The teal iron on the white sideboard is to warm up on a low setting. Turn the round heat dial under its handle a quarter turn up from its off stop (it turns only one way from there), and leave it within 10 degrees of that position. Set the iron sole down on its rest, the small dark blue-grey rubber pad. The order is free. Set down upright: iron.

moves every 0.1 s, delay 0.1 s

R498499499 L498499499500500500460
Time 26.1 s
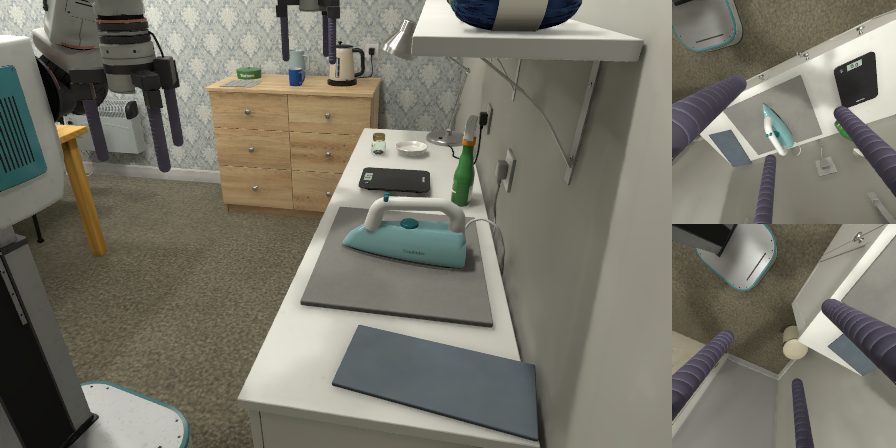C528 R430559413500600500538500593116e375488332 L489540525500600500538500593116e408465469

L501502497499499499460
L505506494497499499460
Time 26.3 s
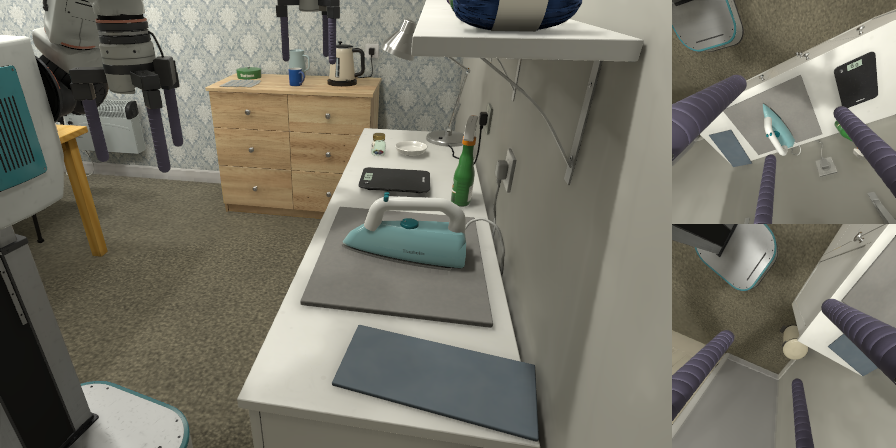C528 R430559413500600500538500593116e375488332 L489540524500600500538500593109e408465469

R499499500 L510513490493498498470
L516520485490496497500
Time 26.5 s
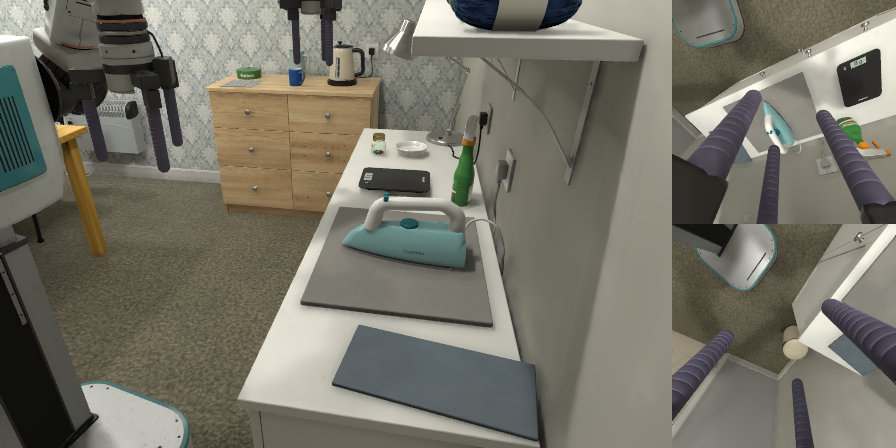C528 R430559413500600500538500593116e375488332 L491543523501600496537503593070e408465470

L521526481487495496500
L525529477485494495500e518508519
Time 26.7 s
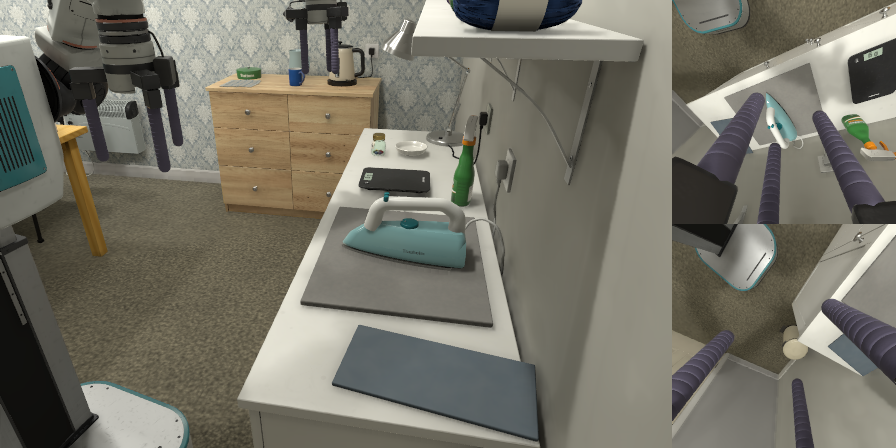C528 R430559413500600500538500593116e375488332 L495548519504599488533510594067e411466473

L527531475484493495500e520510519
L527532474484493495500e520511522
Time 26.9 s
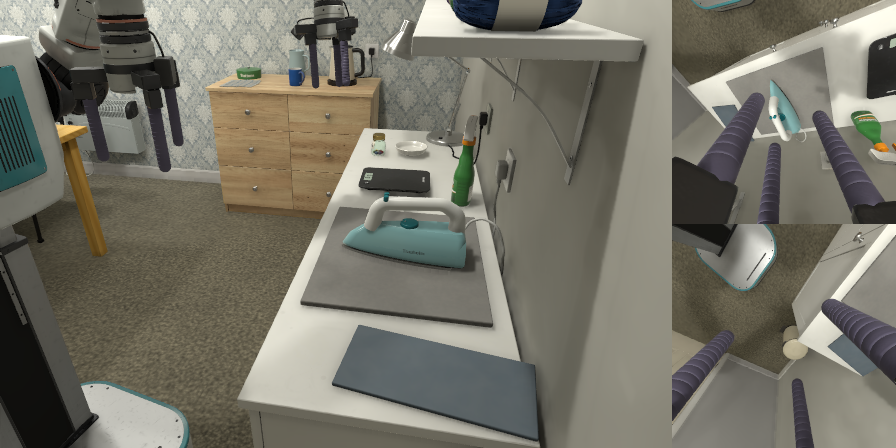C528 R430559414500600500538500593116e375488332 L501555514508597476529521593067e414467478

L527531475483493494500e520512523
L527531476483493494500e521515524
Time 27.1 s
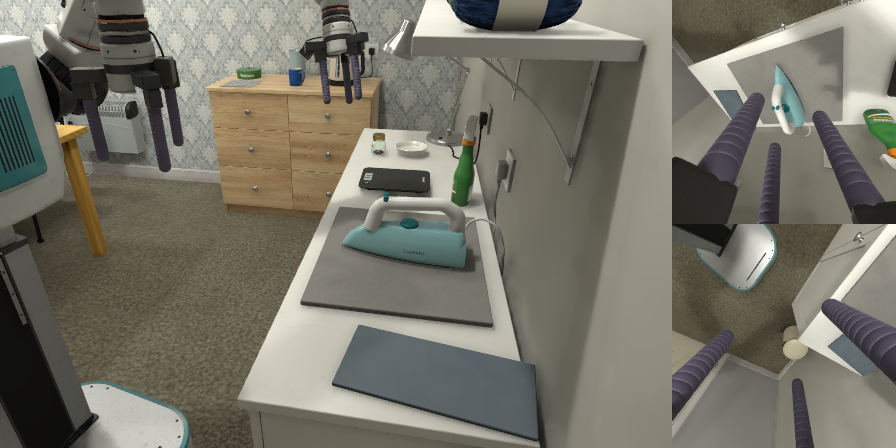C528 R430559413500600500538500593116e375488332 L508563508512593465525531592067e418470482

L528531476484494494500e521517525
L528531476483494494500e522520525
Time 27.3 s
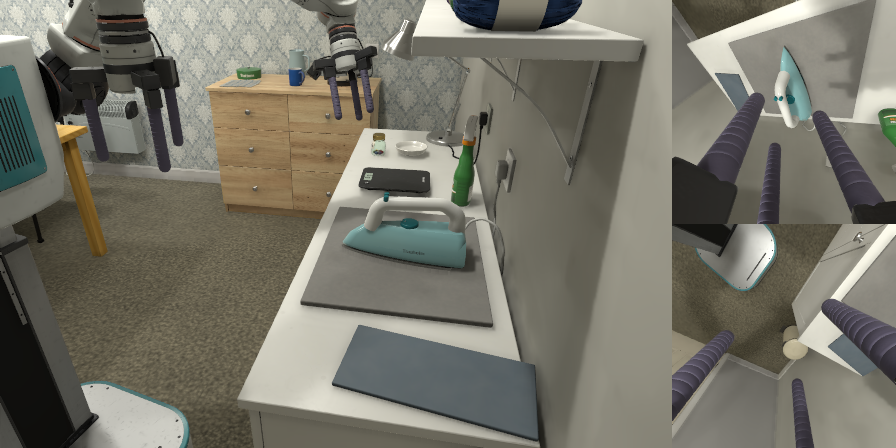C528 R430559413500600500538500593116e375488332 L514570503518587454522542588067e423472487

L528530476483493494500
L528530476484493494500
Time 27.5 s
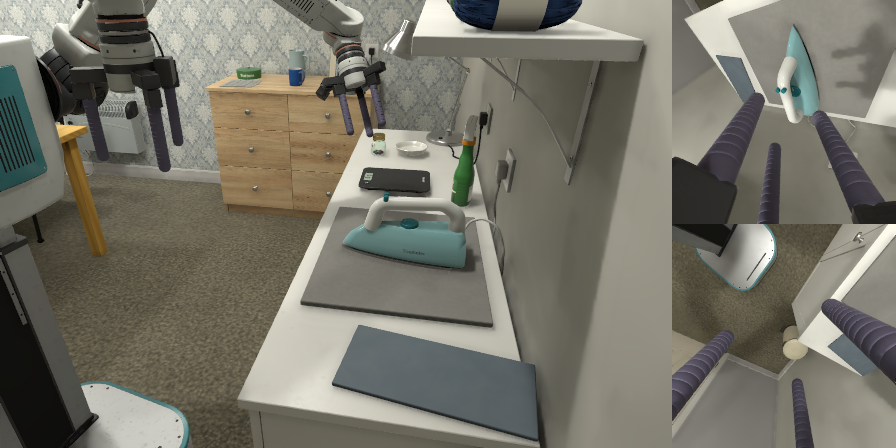C528 R430559413500600500538500593116e375488332 L521577498523580444520552583067e427477493

L528530476484493494500
L527530477483493494500e523534525
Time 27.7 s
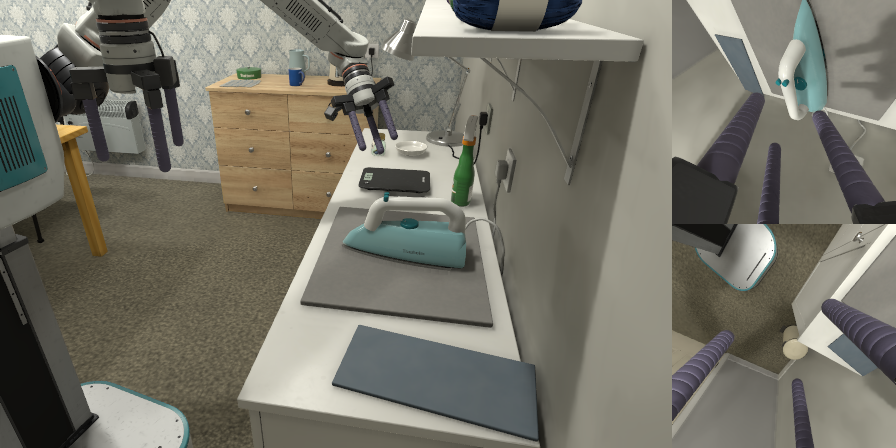C528 R430559413500600500538500593116e375488332 L527584493529571436518561577067e432482499

L525526480485493495500e522534521
L521523483487494496500e518532518
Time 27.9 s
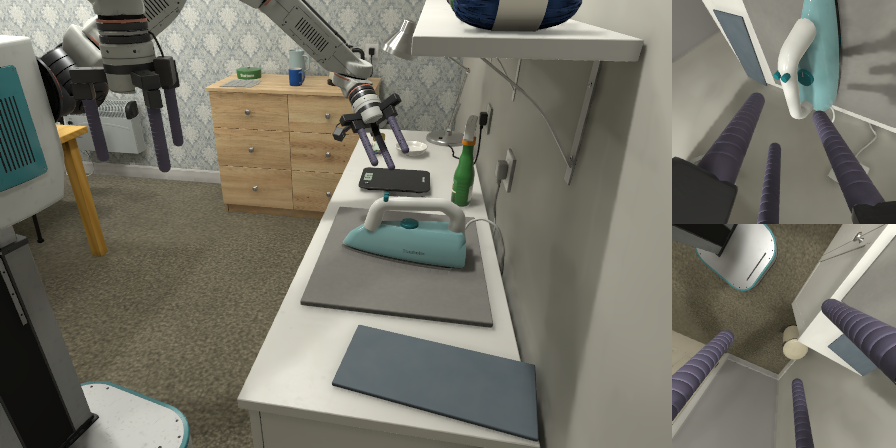C528 R430559413500600500538500593116e375488332 L534591488535562430516570570067e437489504

L516516486490496496500e514527513
L510511491494497497500
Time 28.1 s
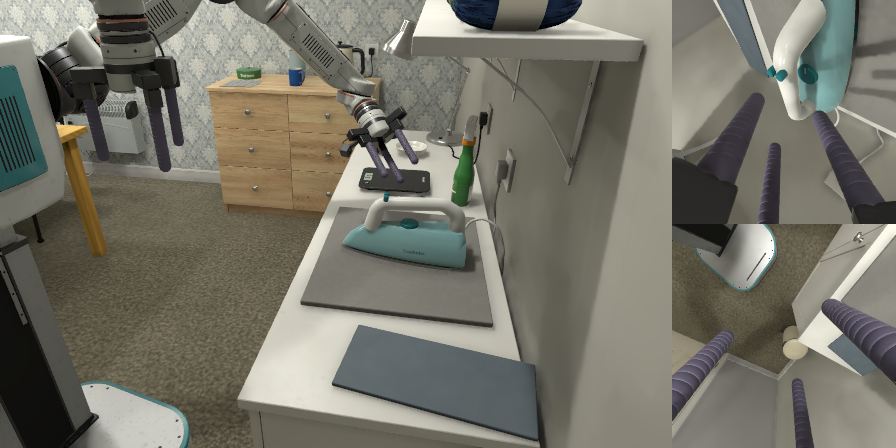C528 R430559413500600500538500593116e375488332 L538596484539554426516576564067e441495509

L504505495496498498500
hold
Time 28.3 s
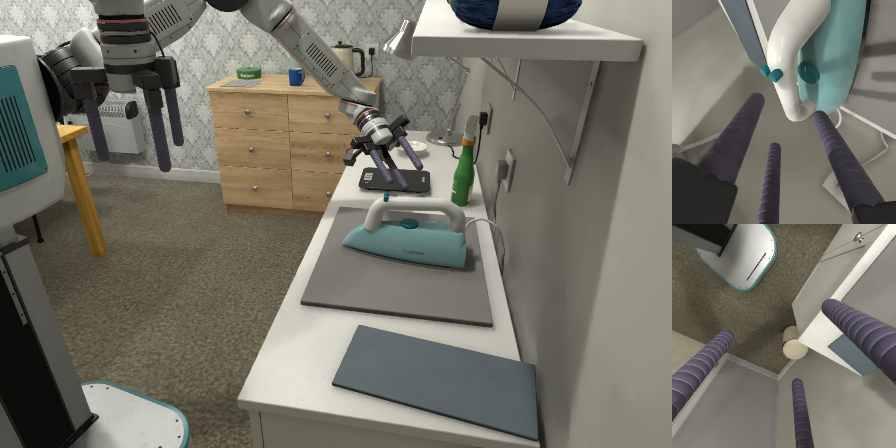C528 R430559413500600500538500593116e375488332 L540598483541551424516578561067e442499510

hold
L499498499
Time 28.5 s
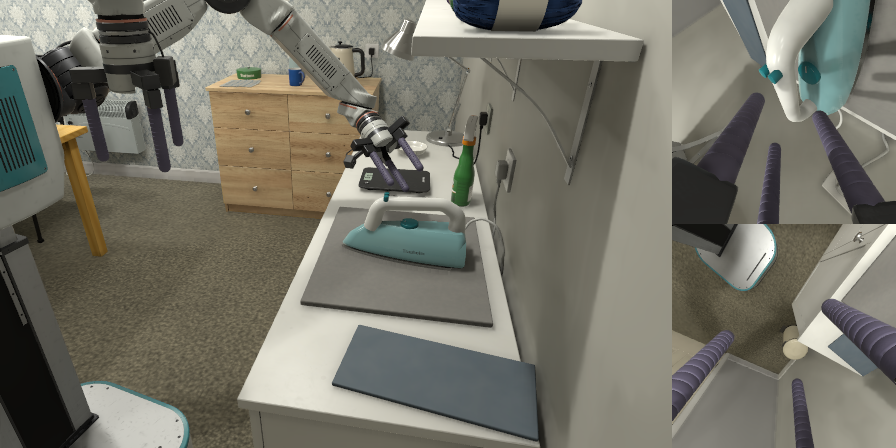C528 R430559413500600500538500593116e375488332 L541599483542550424516578560067e443500511

hold
hold
hold
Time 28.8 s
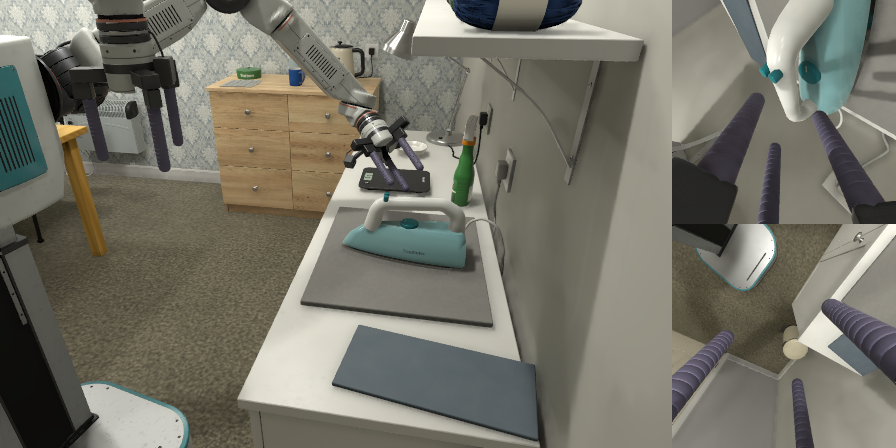C528 R430559413500600500538500593116e375488332 L541599482542550424516578560067e443500511

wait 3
L497497499
L497496499
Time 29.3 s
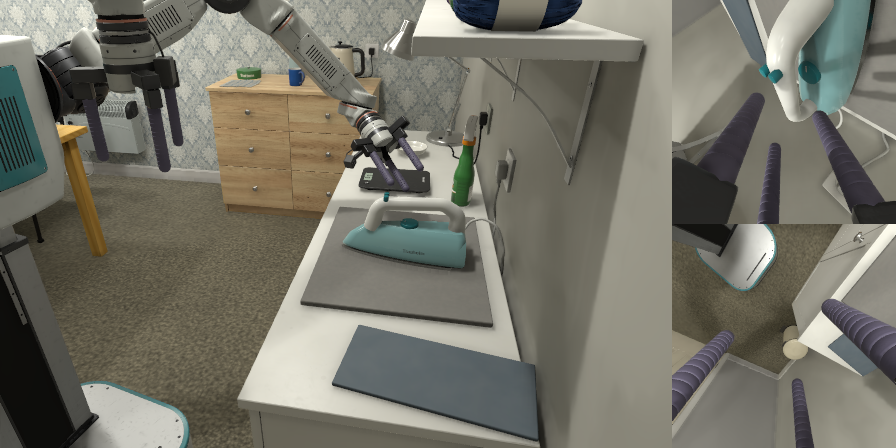C528 R430559413500600500538500593116e375488332 L541599482542550424516578560067e443500511

hold
hold
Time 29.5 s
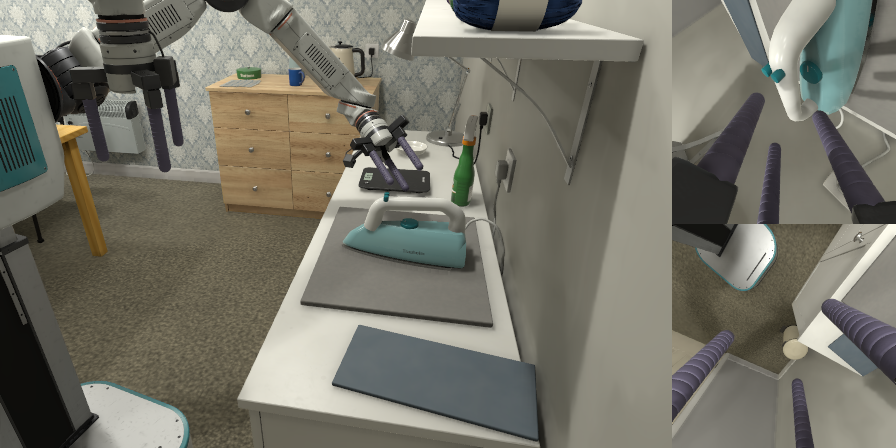C528 R430559413500600500538500593116e375488332 L540598482542550424516578560067e442500511

hold
L501502496
L503505491
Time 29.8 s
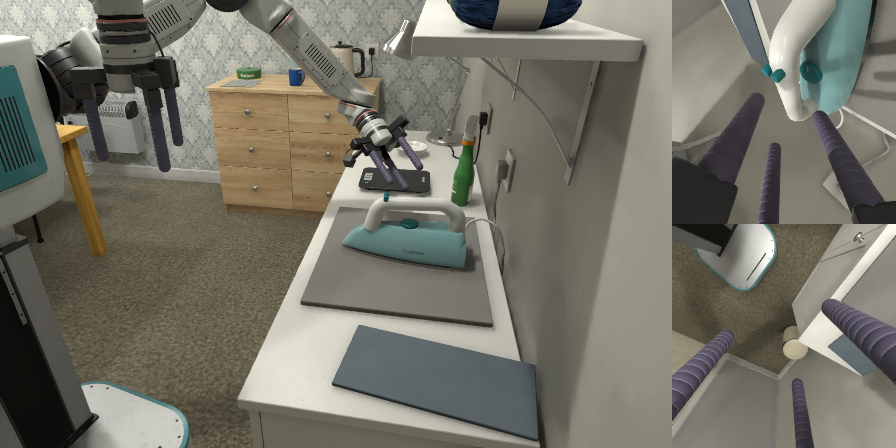C528 R430559413500600500538500593116e375488332 L540598482542550424516578560067e442500511

L507508485
L510510480
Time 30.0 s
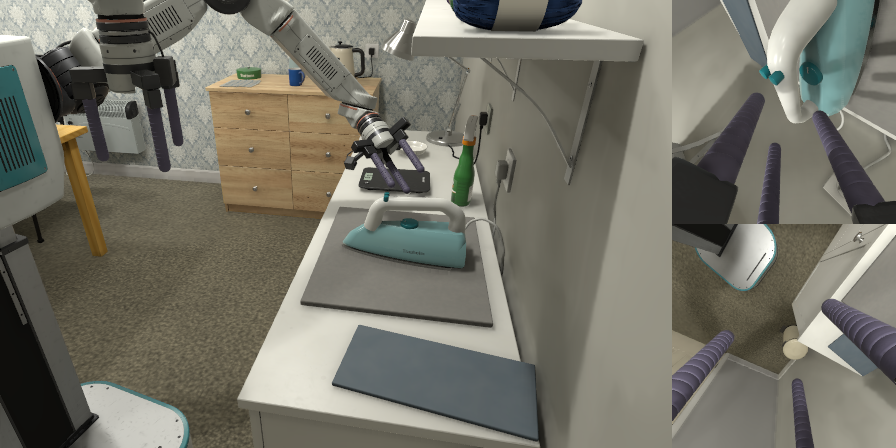C528 R430559413500600500538500593116e375488332 L541599481542550424516578560067e443501510

L511513478501500500500
L511513478e511517482
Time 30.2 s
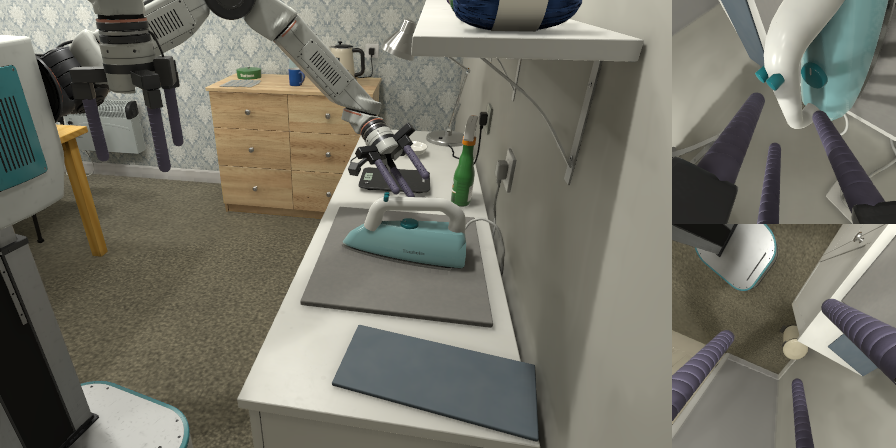C528 R430559413500600500538500593116e375488332 L544602476542550424516578560067e445504509

L509511481
L507509485
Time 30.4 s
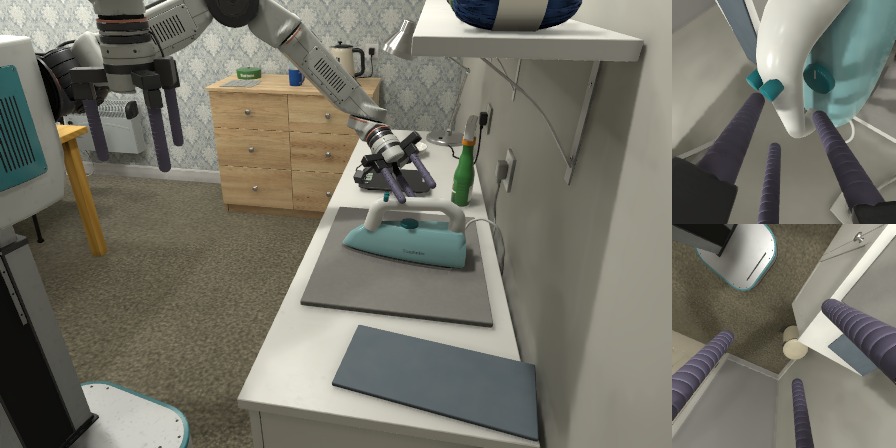C528 R430559413500600500538500593116e375488332 L547605471542550424516578561067e448507505

L505506490
L503504494
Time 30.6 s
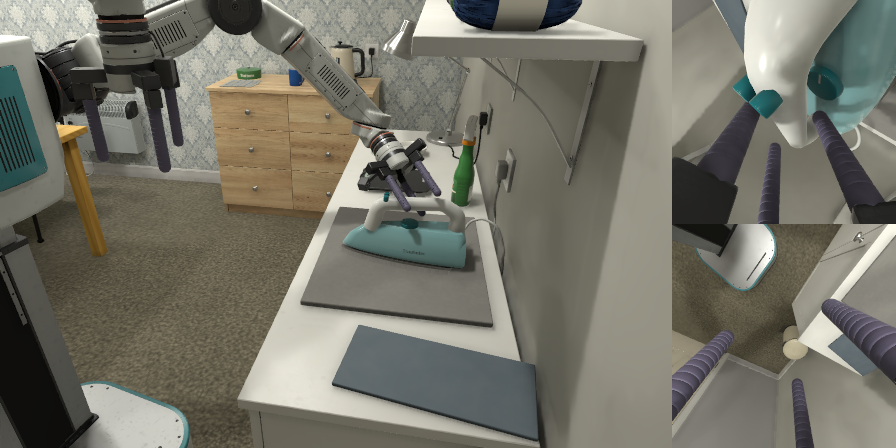C528 R430559413500600500538500593116e375488332 L549608468542550424516578561067e449510503

L500501497
hold
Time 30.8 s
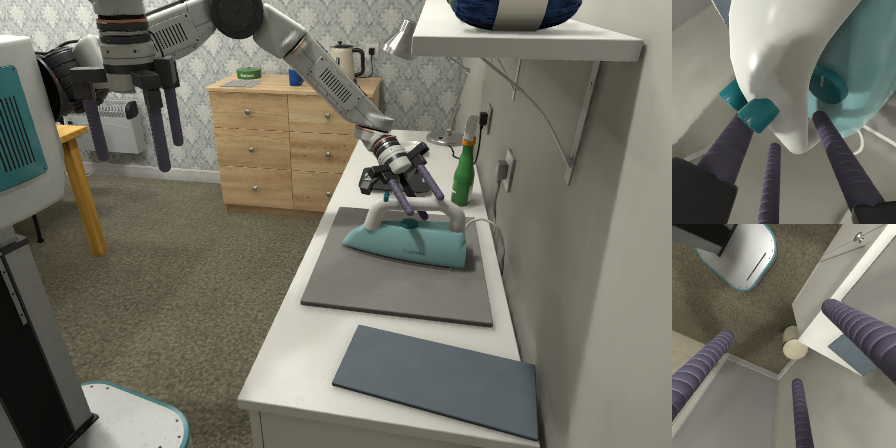C528 R430559413500600500538500593116e375488332 L550609467542550424516578561067e450511502

hold
hold
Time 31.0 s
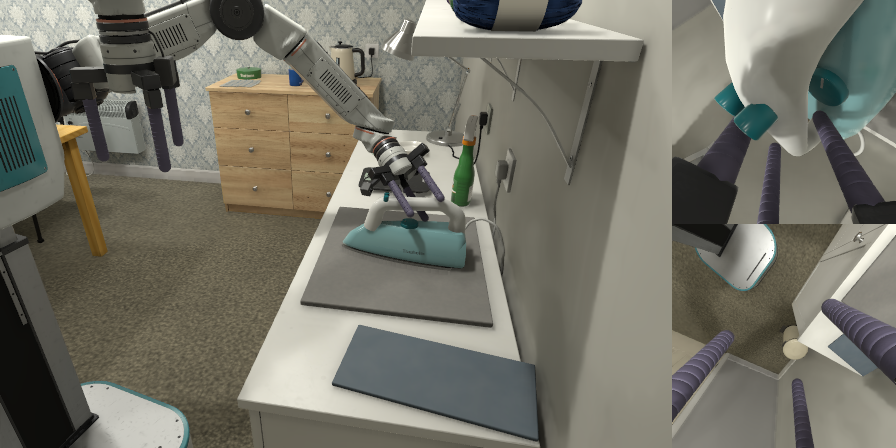C528 R430559413500600500538500593116e375488332 L550609466542550424516578561067e450511502

hold
L499499499500500499460
L499499499500500499460
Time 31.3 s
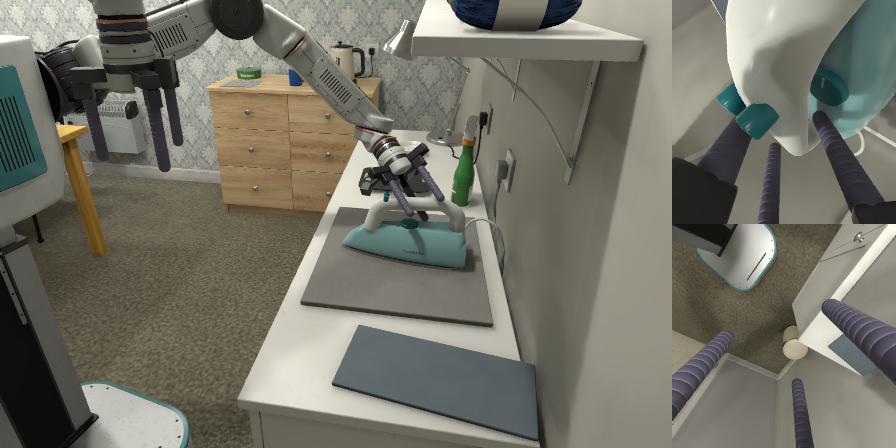C528 R430559413500600500538500593116e375488332 L550609466542550424516578561067e450511502

L498499500500500500460
L498497499500500500460
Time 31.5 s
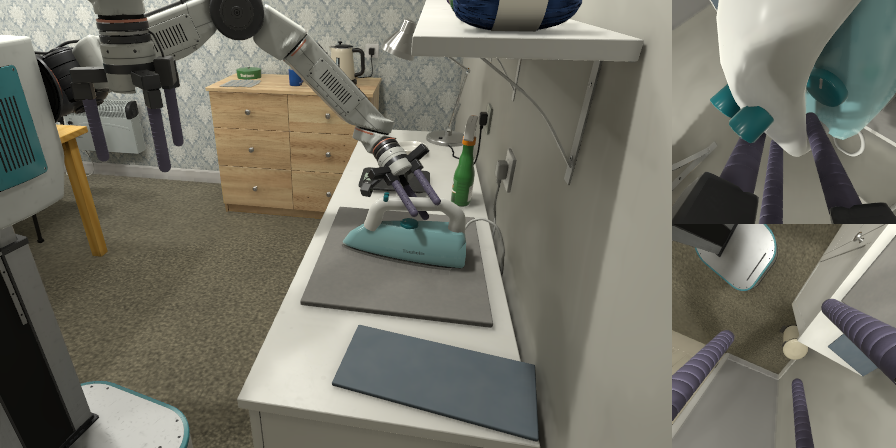C528 R430559413500600500538500593116e375488332 L550610466542550424516578561044e450512502

L498496499500500499490
L498496499500500499490
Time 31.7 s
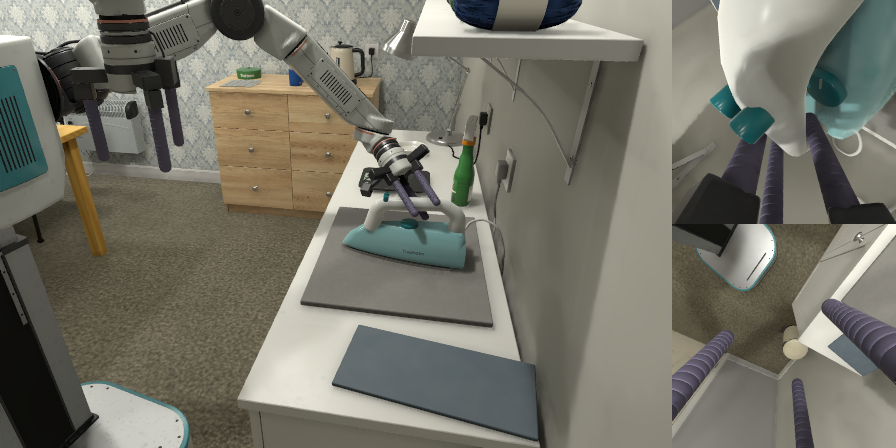C528 R430559413500600500538500593116e375488332 L550610466542550424516578561044e450512502

L498493499500500499490
L498488499
L498480498
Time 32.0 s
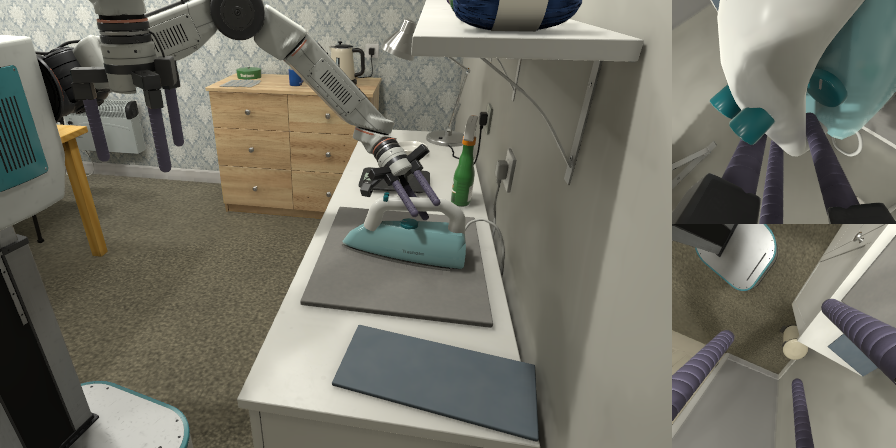C528 R430559413500600500538500593116e375488332 L550610466542550424516578561044e450511502

L496473494
L494471492
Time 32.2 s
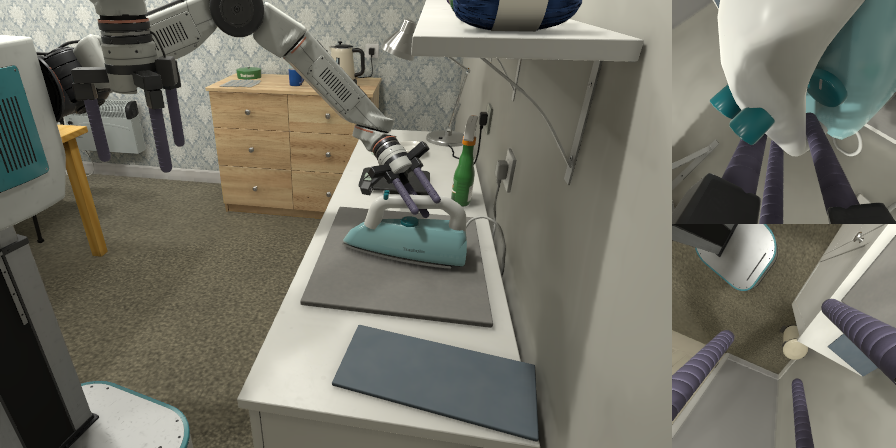C528 R430559413499600500538500593116e375488332 L550607466543550424516578560044e449509503

L494479493e498492491
L496487496e501499492
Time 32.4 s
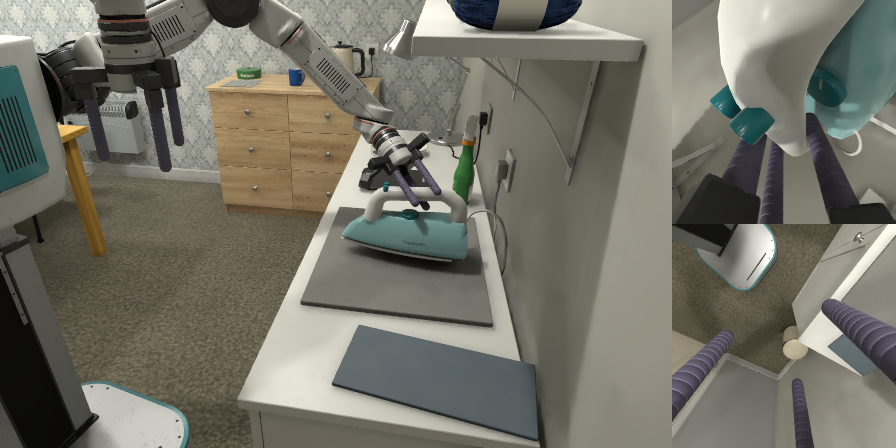C528 R430559413500600500538500593116e375488332 L549602464543550424516578560044e447505502

Le502502496
L498496500
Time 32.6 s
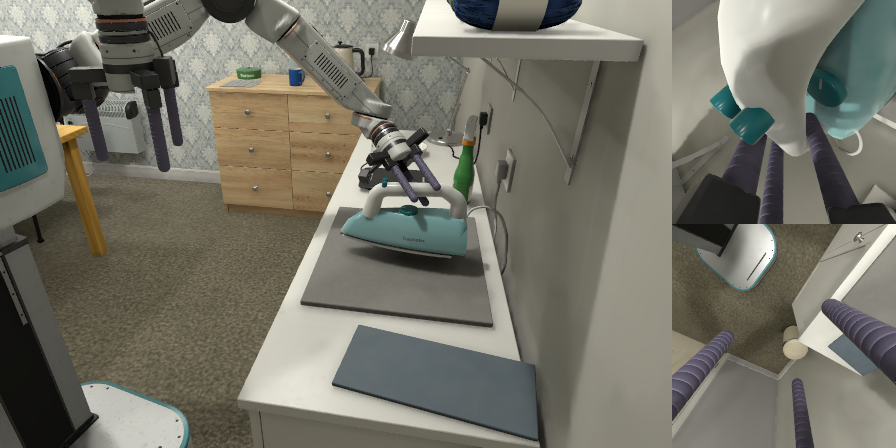C528 R430559413500600500538500593116e375488332 L548600463542550424517578560044e447503500

hold
L497495500501500501500
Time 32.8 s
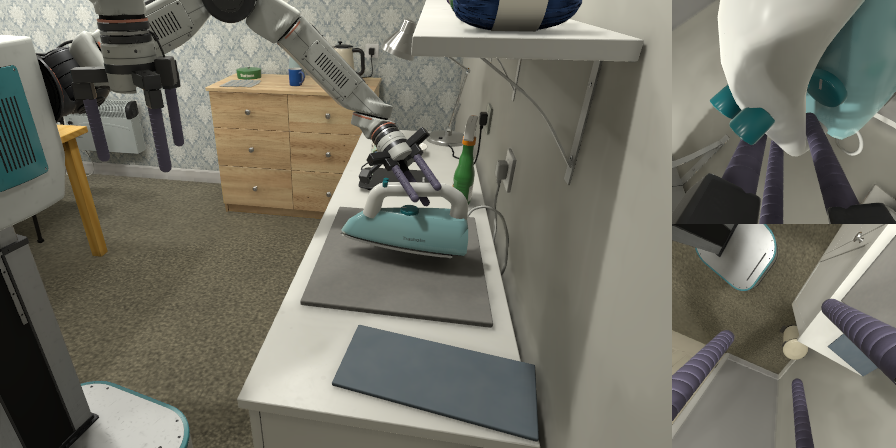C528 R430559413500600500538500593116e375488332 L549600463543549424517578560044e447503500

hold
hold
